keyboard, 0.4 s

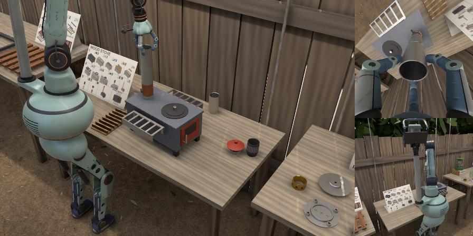R -156 769 1660, 10 99 -3, 22 0 98, 58, tips 0 -37 146, 31 18 146, -32 18 147. Base. Camera 1902, 0 58 81, 100 0 0

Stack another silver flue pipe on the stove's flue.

> z19 thumb 0 -8 0 index 8 5 0 middle -7 4 0
